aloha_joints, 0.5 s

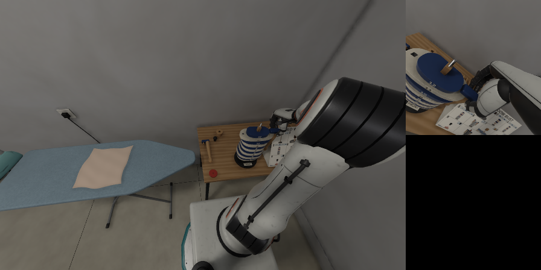R joints 48 10 116 37 33 -91, 500 -361 319, -1 -15 -99, 100 -6 0, 33, tips 22 39 176, 33 94 178, 9 93 178, -14 58 93, -30 55 84. Torso joints 578. Base. Camera 17 145 921, 64 -8 -76, -13 -99 0
[0.830, 0.172, 2.028, 0.644, 0.568, -1.582, 0.24, 0.022, 0.039, 0.176, 0.033, 0.094, 0.178, 0.009, 0.093, 0.178, -0.014, 0.058, 0.093, -0.030, 0.055, 0.084, 0.578, 0.000, 0.000, 0.000]

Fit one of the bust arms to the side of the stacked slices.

[0.830, 0.172, 2.028, 0.643, 0.569, -1.582, 0.09, 0.025, 0.071, 0.166, 0.031, 0.078, 0.173, 0.008, 0.079, 0.172, -0.014, 0.057, 0.086, -0.029, 0.057, 0.077, 0.578, 0.000, 0.000, 0.000]
